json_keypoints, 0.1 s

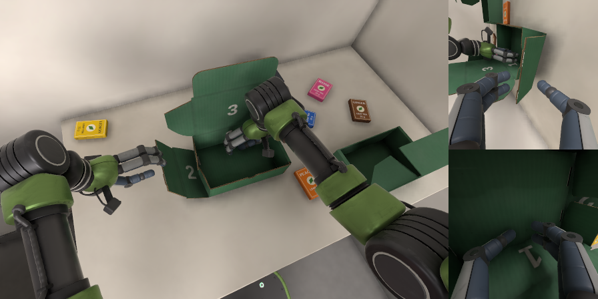R 545 -80 27, 9 43 -90, -8 90 43, 25, tips 0 -21 145, 12 21 147, -12 21 146. L 494 146 128, 20 -82 -53, -8 53 -85, 44, tips 0 32 145, 12 -29 146, -12 -30 146. Base. Camera 245 84 636, 44 -19 -88, -28 -96 6
{"right": {"points": [534.2, -132.0, 135.0, 546.5, -100.1, 17.8, 543.0, -59.6, 37.1], "thumb": [0.0, -21.1, 144.7], "index": [11.5, 20.9, 146.6], "middle": [-11.5, 20.8, 146.4]}, "left": {"points": [470.7, 245.0, 191.6, 491.4, 163.2, 100.4, 496.9, 129.2, 154.9], "thumb": [0.0, 32.1, 145.3], "index": [11.5, -29.4, 146.3], "middle": [-11.5, -29.7, 146.4]}, "base": [0.0, 0.0, 0.000]}

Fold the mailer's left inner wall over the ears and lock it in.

{"right": {"points": [530.9, -133.2, 119.6, 542.9, -112.9, -3.6, 537.4, -47.1, 28.6], "thumb": [0.0, -49.5, 148.8], "index": [11.5, 20.3, 145.9], "middle": [-11.5, 20.6, 146.6]}, "left": {"points": [469.8, 272.3, 151.6, 489.7, 193.8, 57.5, 495.7, 158.2, 110.1], "thumb": [0.0, 31.1, 145.4], "index": [11.5, -29.0, 146.2], "middle": [-11.5, -29.3, 146.3]}}
